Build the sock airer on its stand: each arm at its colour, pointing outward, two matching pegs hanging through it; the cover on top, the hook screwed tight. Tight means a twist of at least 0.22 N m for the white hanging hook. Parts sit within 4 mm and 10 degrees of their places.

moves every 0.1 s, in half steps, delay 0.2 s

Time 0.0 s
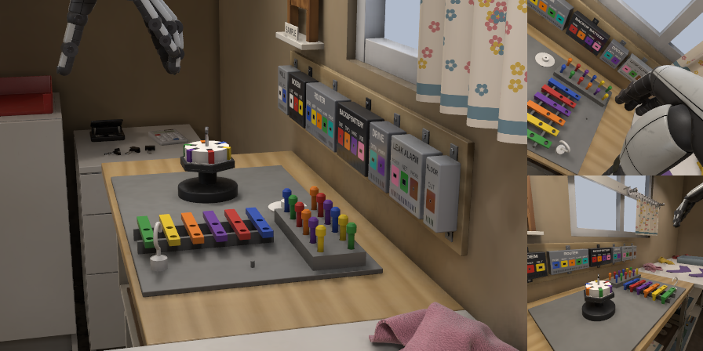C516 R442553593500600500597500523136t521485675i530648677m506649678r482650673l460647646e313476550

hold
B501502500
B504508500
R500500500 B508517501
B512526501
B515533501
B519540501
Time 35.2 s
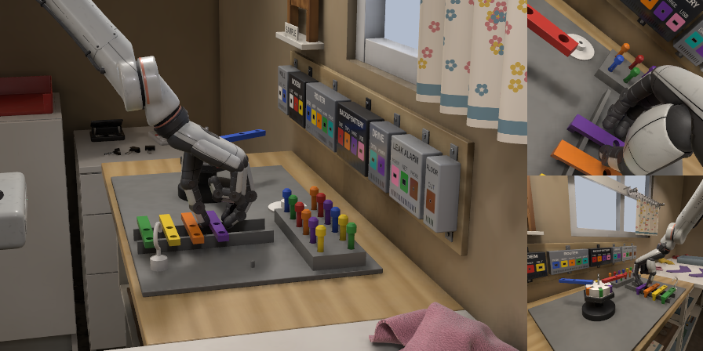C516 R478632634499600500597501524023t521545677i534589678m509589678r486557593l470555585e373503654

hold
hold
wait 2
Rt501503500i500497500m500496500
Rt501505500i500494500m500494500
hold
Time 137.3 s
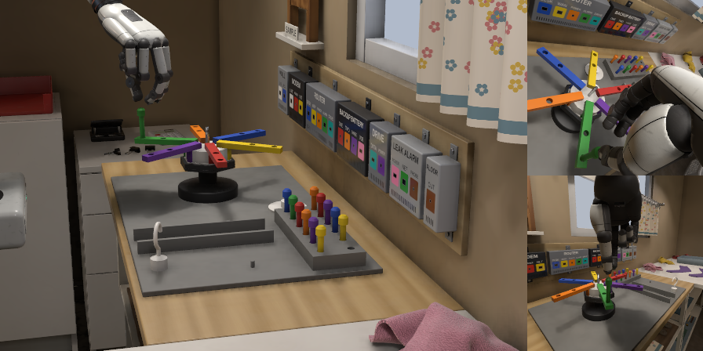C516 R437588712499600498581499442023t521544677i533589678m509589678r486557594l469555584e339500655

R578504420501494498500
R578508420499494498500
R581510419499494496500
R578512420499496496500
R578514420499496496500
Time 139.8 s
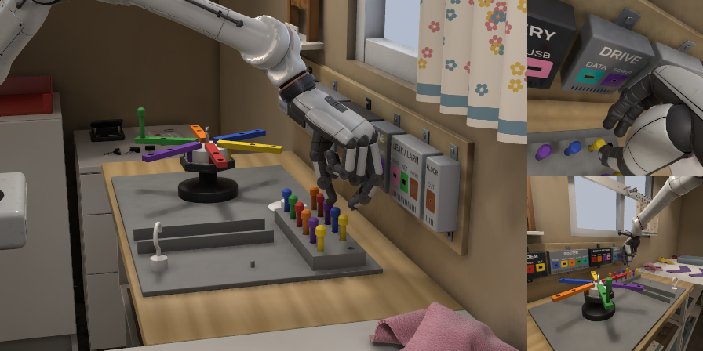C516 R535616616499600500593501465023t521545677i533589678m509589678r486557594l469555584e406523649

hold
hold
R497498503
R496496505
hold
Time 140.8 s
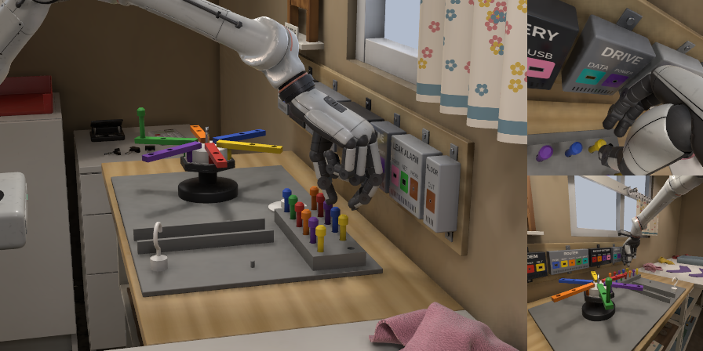C516 R535616617500600500593500464023t521545677i533589678m509589678r486557594l469555584e406522649

R498530501
R498524501
R498516501
hold
R498498499
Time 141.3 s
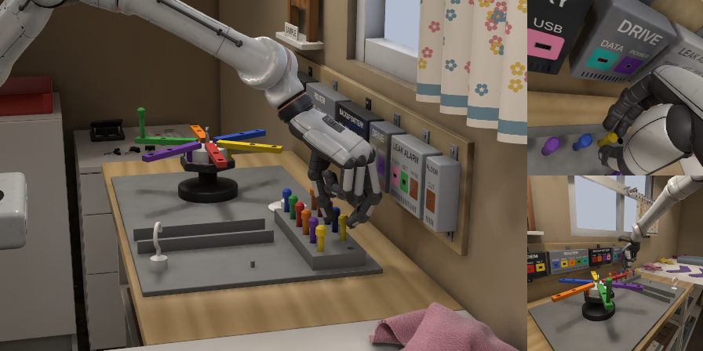C516 R534625617500600501593501464023t521545677i533589678m509589678r486557594l469555584e408524649

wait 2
R498498501
hold
Rt500505500i500495500m500494500
hold
Rt500505500i500495500m500494500
Rt500505500i500495500m500494500
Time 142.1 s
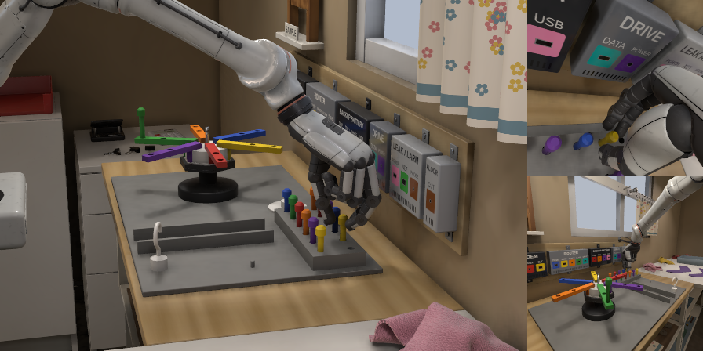C516 R534625617500600501593501464018t521547677i533586678m509586678r486557594l469555584e408524649

Rt500505500i500495500m500494500
Rt500499500i500495500m500499499
Ri500494500
Rt500506498i500499499m500496498
Rt501511498i499499499m499494499r500500498l501501498
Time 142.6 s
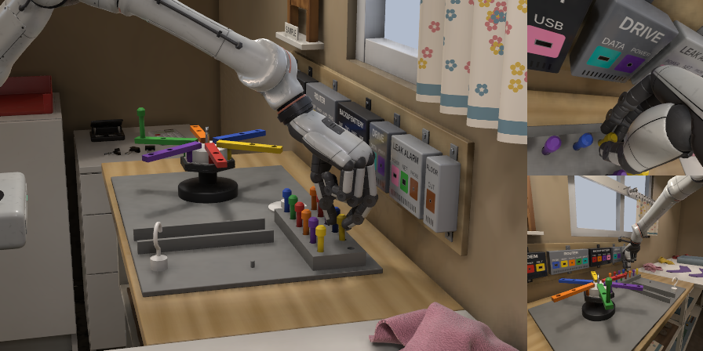C516 R534625617500600501593500464010t521549677i534580678m509581679r486557594l469555584e408524649

Rt501512497m499494499r500500496l501501496
Ri499497499r500500496
Rr500500496l501501496
Rt500508498r500500496l501501497
hold
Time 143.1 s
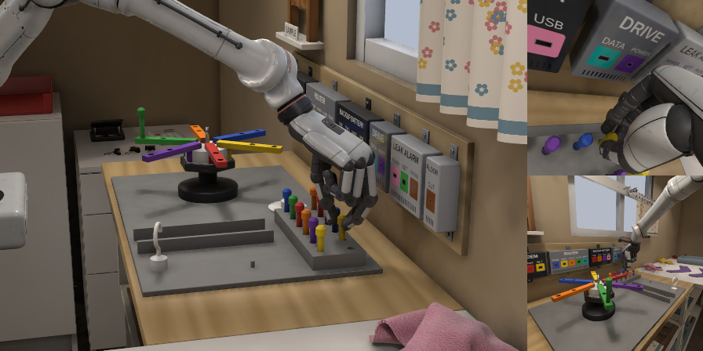C516 R534625617500600501593500464007t522551677i533580678m508580679r486557590l470556581e408524649

Rt499508498r500501496l500501497
R498496501
R498478501r499501496l500501497
R498450499r499501497l500501497
R498430501
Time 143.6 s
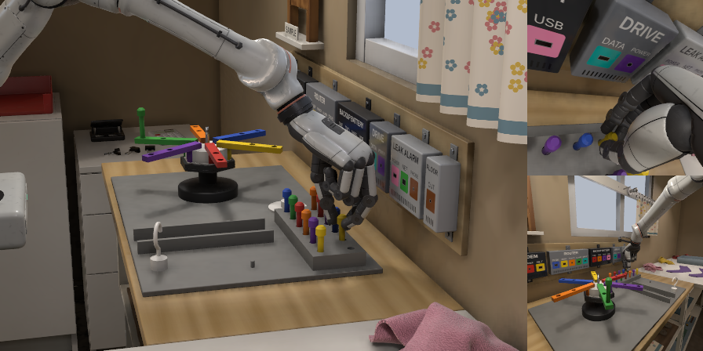C516 R534625617500600501593501464007t522551677i534580678m508580679r487558584l470558576e408524649

R497428503t499509497i499496498m500494497r500502498l500501498
R491434516r500502498
R482440536500502500500
R469444558500506500500t499508498i500497499r499502499
R460446576500508500500t499509498m500494498
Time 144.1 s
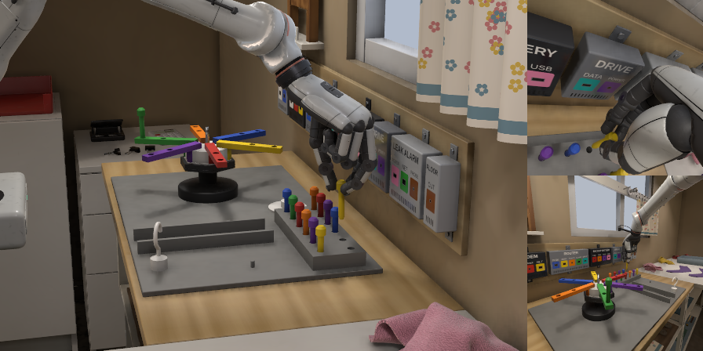C516 R533608619500600501593500464007t522551677i533580678m509580679r486560581l469559573e403520650

R454450589499508502500t499510497i499496499
R451454592499508502500t499511497m500493497
R451460592501508502500i499495499r500500499
R451464594501508502500
R450466596501508502500
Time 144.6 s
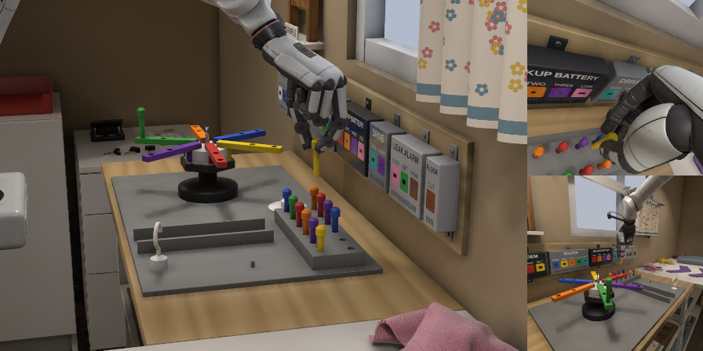C516 R522595641501600500590499457007t522552677i533580678m509580679r485561580l469559573e390510660

R450468596499508502500
R451470594499508502500
R450474596501508502500
R450476598501508502500
R450480598501508502500
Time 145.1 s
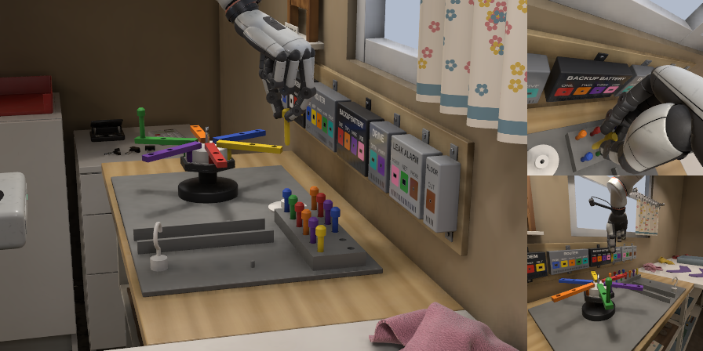C516 R509586667501600500587499450007t522551677i534579678m509580679r486561580l469559573e377504667

R450484596501508502500
R450492596501508504500
R458502582501506502500
R472516556501504502500
R483520531
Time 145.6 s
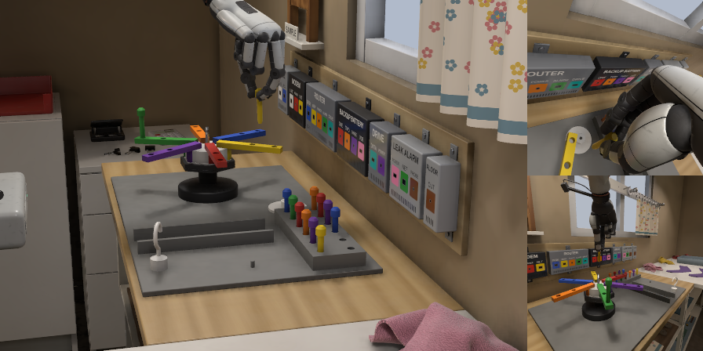C516 R496582692501600500582499443007t522551677i534579678m509580679r486561580l469559573e369502672

R490514514501502502500
hold
Rt499508498i499497499m500494498
hold
hold
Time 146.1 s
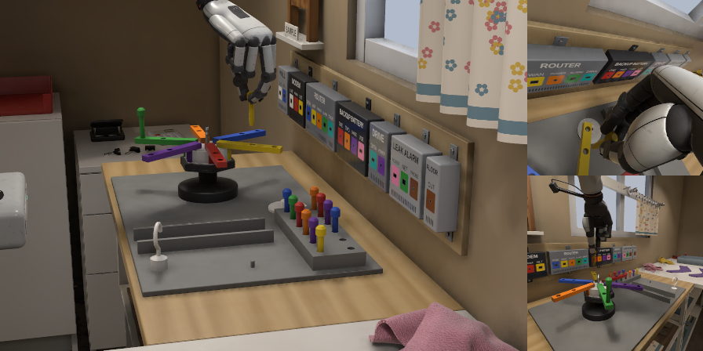C516 R493585699500600500581500441007t522551677i534579678m509580679r486561580l469559573e369502674

R498498499
hold
R499498498
hold
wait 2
R503518497500500506500
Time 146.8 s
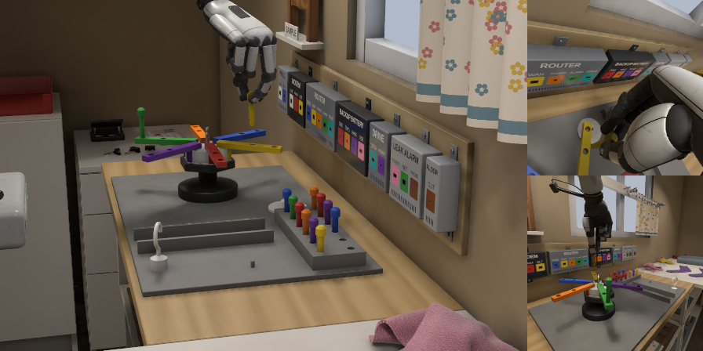C516 R493585699500600500581500441007t522551677i534579678m509580679r486561580l469559573e369502674

R507536496499500510500
R507540498498500508500
R501530498
R497520497
R497514497
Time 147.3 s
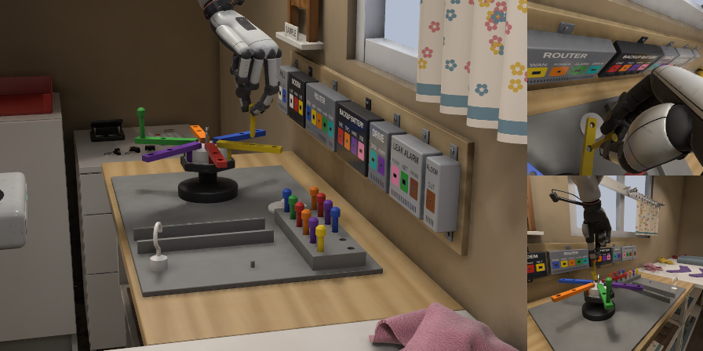C516 R494592698495600499581504441007t522551677i534579678m509580679r486561580l469559573e374504675

R499510498
R498508499
R498504499
R498504499
hold
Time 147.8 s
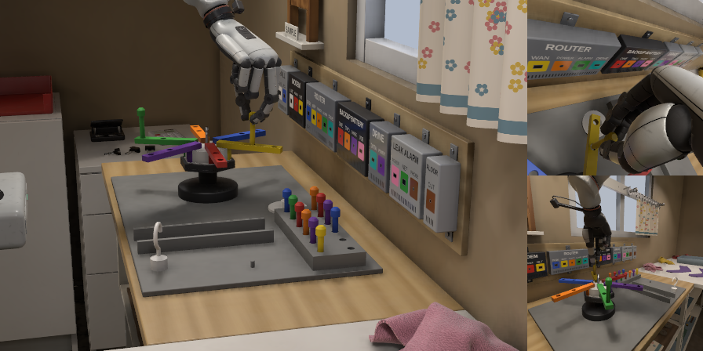C516 R494596698495600499581504441007t522551677i534579678m509580679r486561580l469559573e375504676

R497504497t499509497m499494497
Rt499511497
Rm499493497
R498500499t499512497i499496499m500493497
Ri499496498
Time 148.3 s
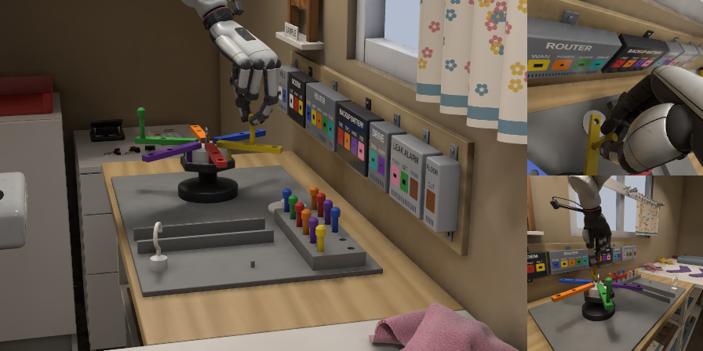C516 R494597698495600499581504442007t521551677i534579678m509580679r486561580l469559573e375504676

Rt499509498i499497499m500495498
Rt500503499i500499499m500498499
R499498498t500499500i500501500m499500500
Rt500498500i500501500m500501500
R499496498t500498500i500502500m500502500
Rt500498499i500503500m500503499
R498494499t500495499i500506500m500507499r500499502l500499502
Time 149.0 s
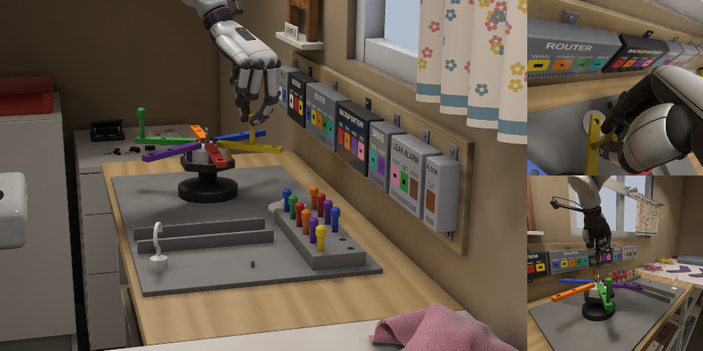C516 R494597698495600499581504441010t522549678i534580678m508581679r486561580l469559573e375504676

R498490499t500494499i500507500m500507499r500498506l500500504
R498482499t500496500r500498505l501497507
R499470498t500499500m500502500r500498509l501499504
R500460494l501497506
R508464479500498500500m500499500r500499507l501498504
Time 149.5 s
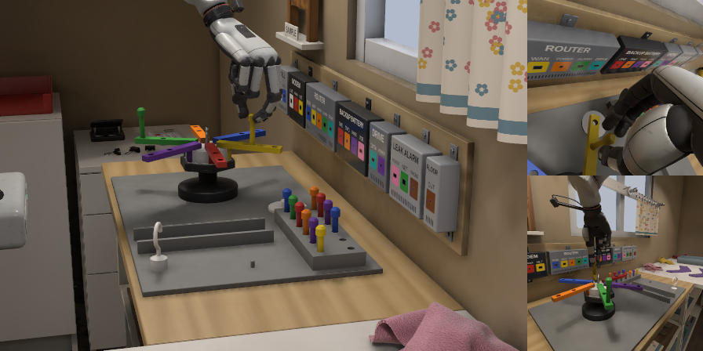C516 R494595698495600499581504441023t521544676i534588678m509589678r486559585l469558577e374504675

R518476464500496500500r500500503l501498504
R529490442500494500500r500500502l501500503
R537500425501492498500r500500501
R543510412502490499500
R544516409501490496500
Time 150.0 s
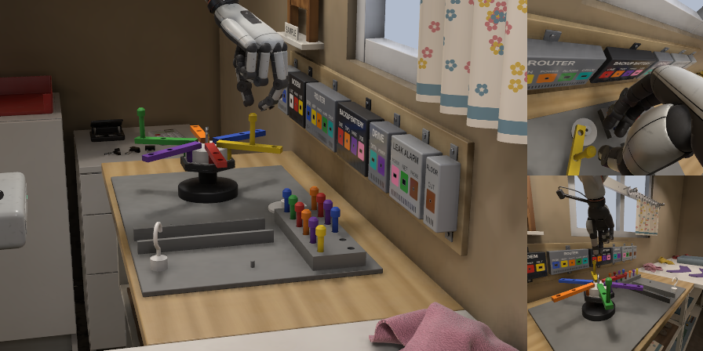C516 R498588691495600499583504444023t521544677i534588678m509589678r486557593l470555583e374504673

R546520409501492496500
R543522412501492496500
R546526411499492496500
R543528414499492496500
R543532414499492496500
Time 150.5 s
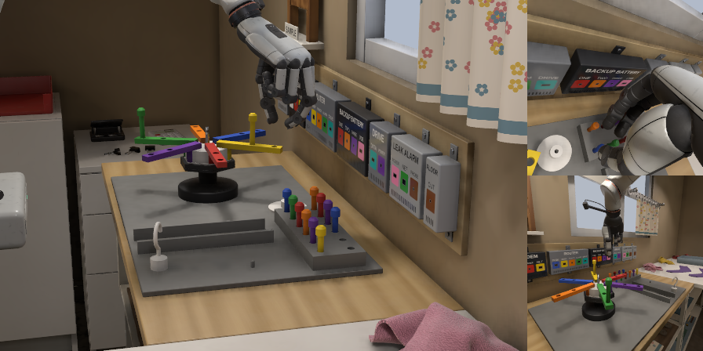C516 R510592667496600500587504452023t521544677i534588678m509588678r486557594l470556585e381506668

R543534414501492496500
R542538416501492496500
R542542418500492494500
R539546421500492494500
R534548429499492496500
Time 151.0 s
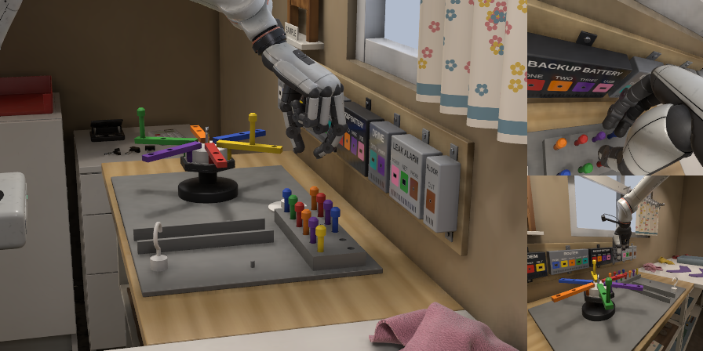C516 R523602644497600501591503459023t521544677i534588678m509588678r486557594l470556585e392511661

R528550445
R518544466499498496500
R506526485
hold
R498498501
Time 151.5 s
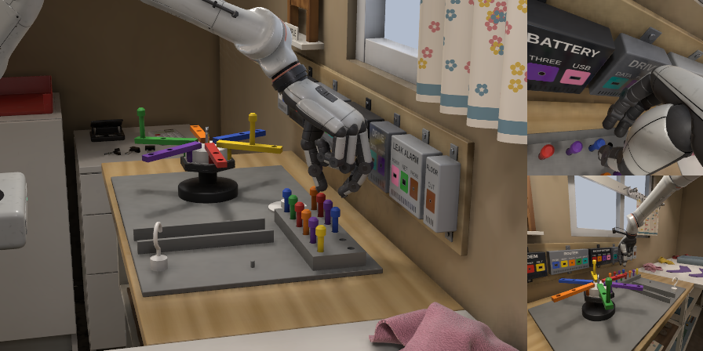C516 R532615628499600501593501464023t521544677i534588678m509588678r486557594l470556585e403519654

R498498501500500500500
hold
hold
R497514503
R496528507
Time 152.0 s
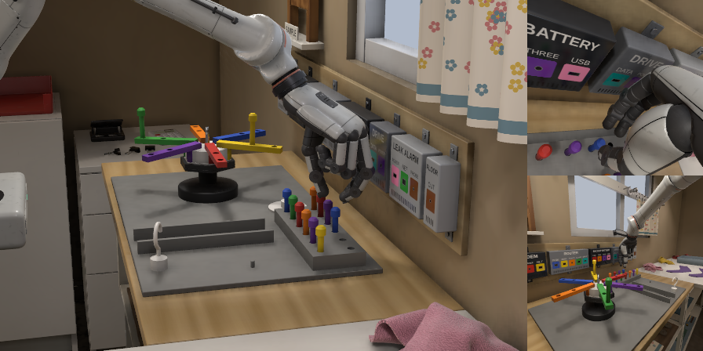C516 R532616627500600501593501464023t521544677i534588678m509588678r486557594l470556585e403519653

R495536505
R498532501
R498524499
R498514501
R498504501
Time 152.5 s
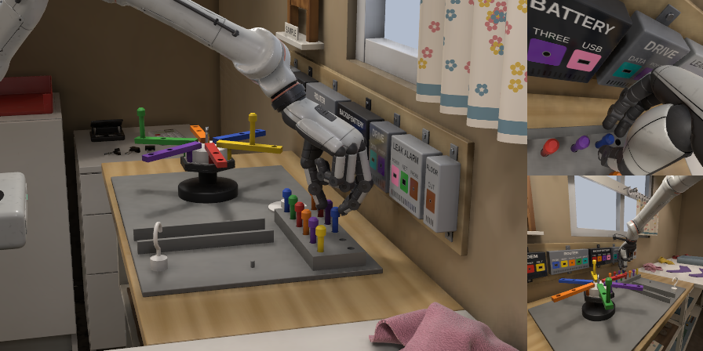C516 R532623628500600501593501465023t521544677i534588678m509588678r486557594l470556585e404520653

hold
hold
hold
Rt500505500i500496500m500494500
hold
Rt500505500i500495500m500494500
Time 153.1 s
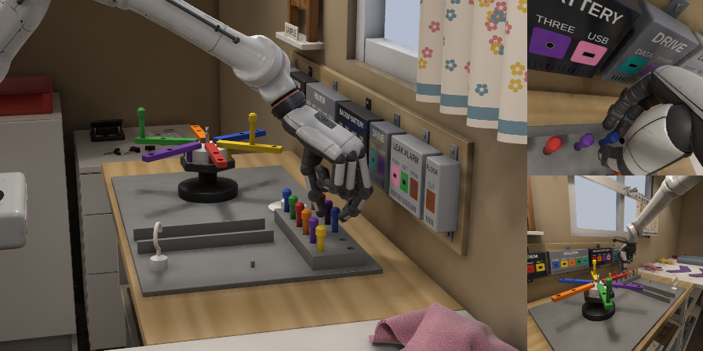C516 R532625628500600501593501464023t521544677i534588678m509588678r486557594l470556585e405521653

Rt500504500i500495500m500494500
Rt500504500i500495500m500494499
Rt500499500i500495500m500499499
Ri500495500
Ri500495500
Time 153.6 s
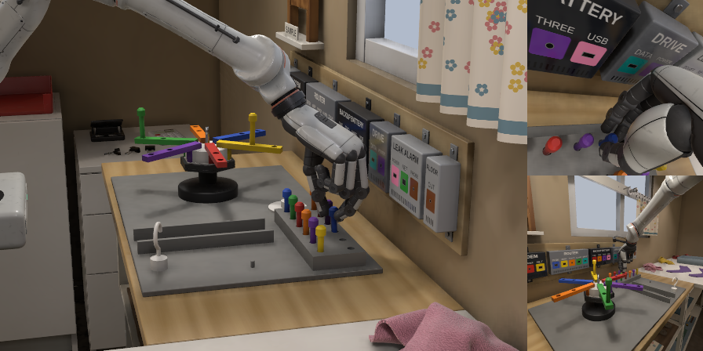C516 R532625628500600501593500464010t522549677i534581678m509581679r486557594l470556585e405521653

Ri500495500
Rt500506499i499499499m500498499
Rt500509498i499499499m500496499r500501496l500500497
Rt500507498i499500499m500498499r500500496l501500496
Ri499498499m500497499r500500496
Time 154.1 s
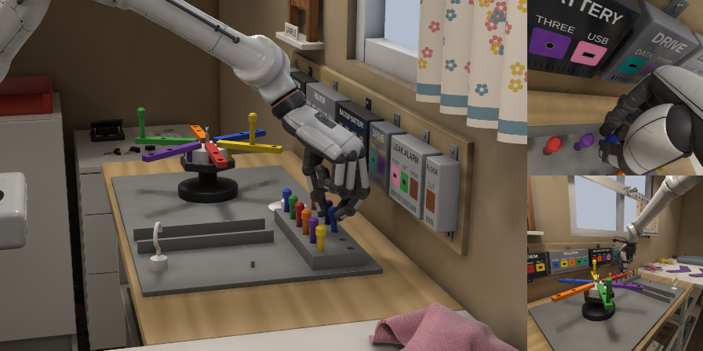C516 R532625628500600501593501464009t521548677i534576678m509581678r486557593l470556585e405521653

Rt500505498i499497498m500496498r500500496l501501496
Rt500506498r500500496
Rt500506499r500501496l501501497
R498496499r500501496l500501497
R498494499
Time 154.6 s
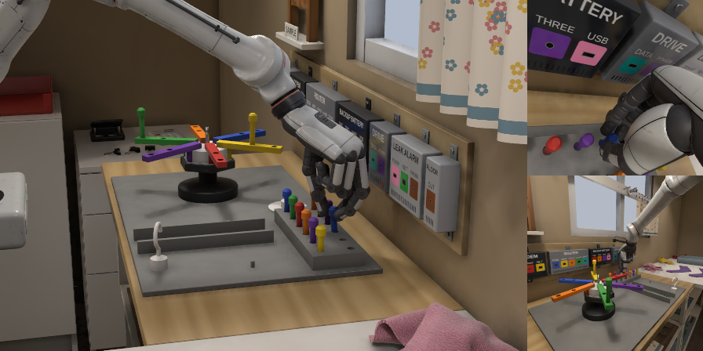C516 R532625628500600500593501464008t521550676i533577677m509581678r486557587l470557578e405521653

R498480501i500497500r500501496l500501497
R498454501
R498434501r499501497l500501498
R498428501t500507498r499502498l500501498
R494432513i499498499
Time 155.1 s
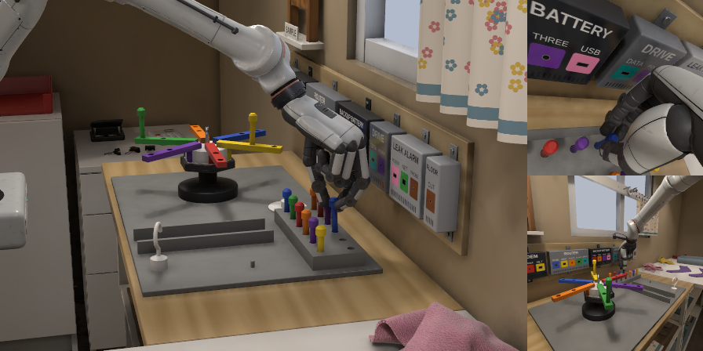C516 R532619628500600500593500464008t521550677i534576678m509581678r486559582l470558574e404520653

R489438532
R481446555m499495498r500501499
R471450573498500499500
R468454586t500507498i499497499
R465456594t501509498
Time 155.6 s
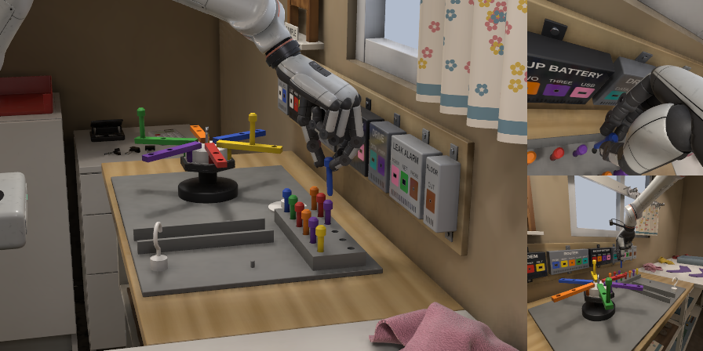C516 R529602637500600500593500464007t521550677i534577678m509581678r486560580l469559573e397514657

R465464594i499496499m500495498
R467466595m500494498
R467470597t500509497
R465472596
R465474596
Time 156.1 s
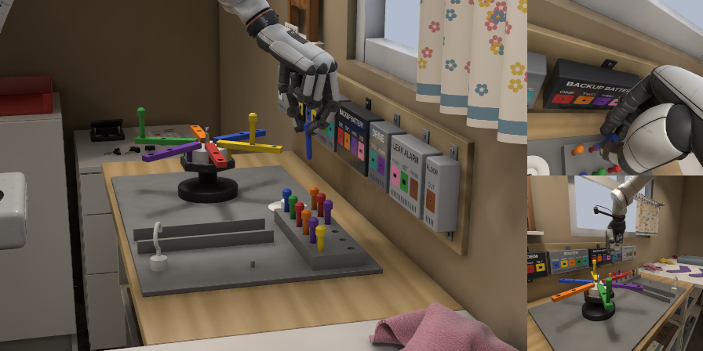C516 R519591664501600499593499464007t522550677i533577678m509581678r486561580l469559572e384507666

R465476596
R465478596
R464478598
R465480596
R467484597
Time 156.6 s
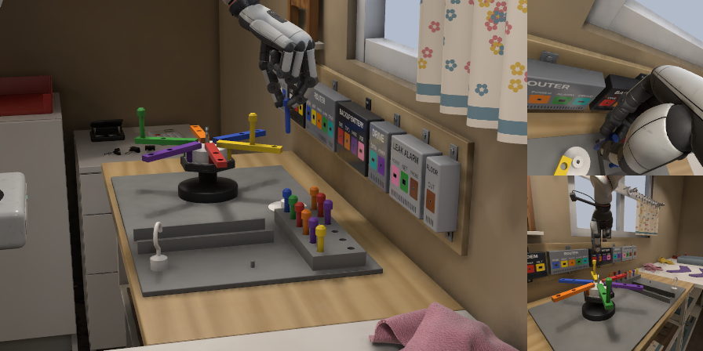C516 R510585691501600499593499464007t521550676i533576678m509581678r486561580l469559572e377505672

R467486597
R464488598
R465494596
R465500596
R471508581
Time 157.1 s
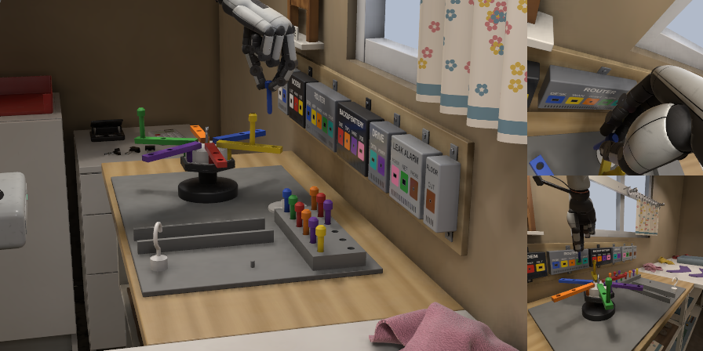C516 R500582718501600499593499464007t521550676i533576678m509581678r486561580l469559572e376505678

R479516552
R488516528
R492510512
Rt499506498i500498499
R499498498
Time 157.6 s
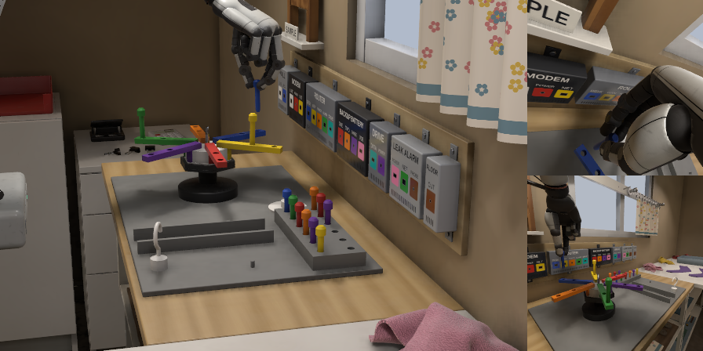C516 R496585731500600499593499464007t521550676i533576678m509581678r486561580l469559572e377506683

hold
hold
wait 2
R499498496
hold
hold
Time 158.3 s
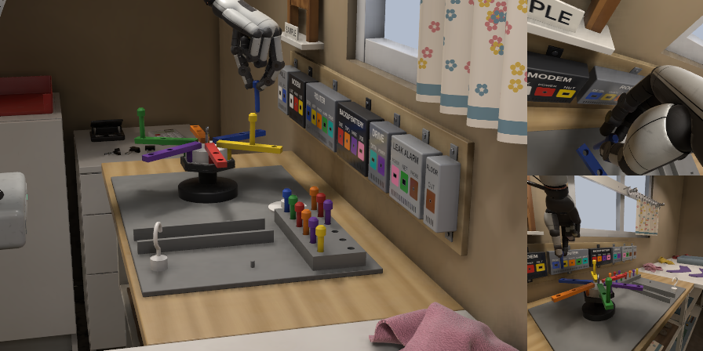C516 R496585731500600500593500464007t521550676i534576678m509580678r486561580l469559572e377506683

hold
R502518501499500504500
R506538502497500510500
R504544501
R501532498
R497520497
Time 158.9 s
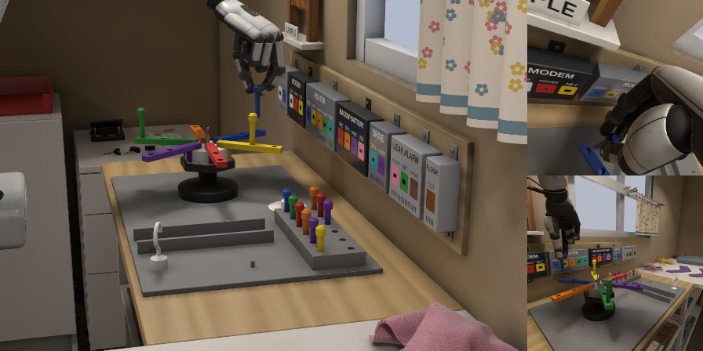C516 R496590732497600499593503464007t521550676i534576678m509580678r486561580l469559572e380507685

R497514497
R498510499
R498508499
R499506498
hold
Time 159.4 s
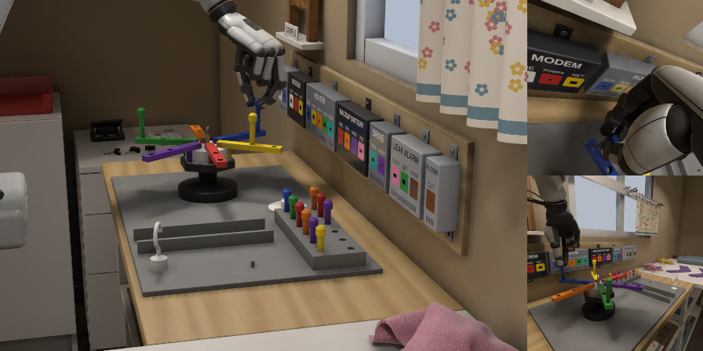C516 R496596732496600498593503464007t521550676i534576678m509580678r486561580l469559572e381508685

R499502498
hold
R497502497
Rt500506499i499499500
Rt500507499m500494497
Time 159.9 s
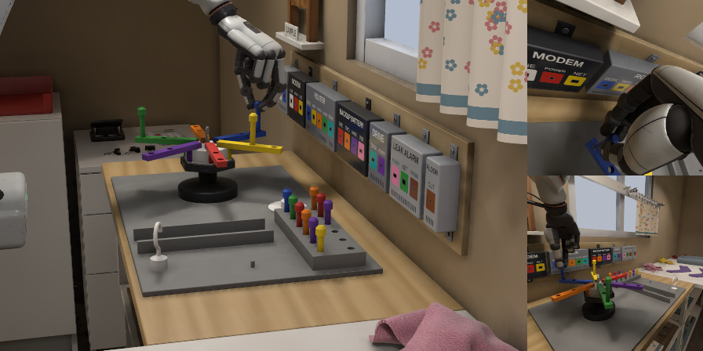C516 R496597732496600498593503464007t521550676i534576678m509580678r486561580l469559572e381508686

Rt500508498i499498499
Rt500507498i500498499m500495497
Rt500502499i500499500m500498499
R499498498t500499500i500501500m500501500
R499496498t500498500i500502500m500501500
Rt500498500i500503500m500502500
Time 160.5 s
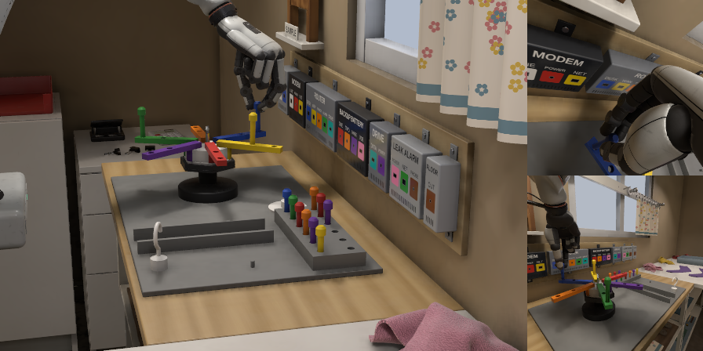C516 R496597732496600498593503464008t521549677i534576678m509581678r486561580l469559572e381508685

R499496498t500497500i500503500m500503500
R499494498t500495500i500507500m500506500r500499502l500499502
R498488499i500509500m500506500r500498506l501497504
R498482499t500499500r500498505l501497508
R499468496r500498509l501499505
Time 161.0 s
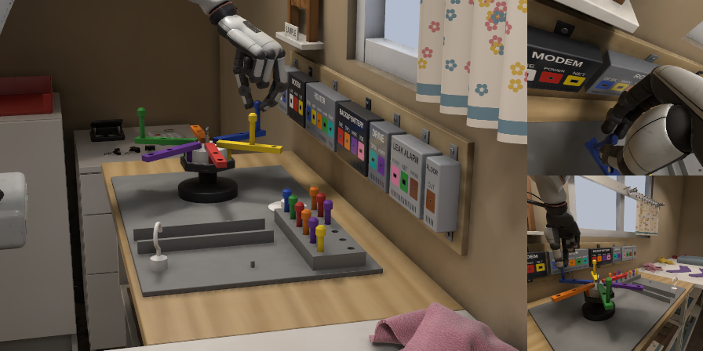C516 R496597732496600498593503464018t521544677i534582678m509586678r486560581l469558573e381508685

R501458490i500502500l500500503
R508458471r500499506l500500502
R516468449l500500502
R526476420r500500503l501500502
R532484401502500499500l501500502
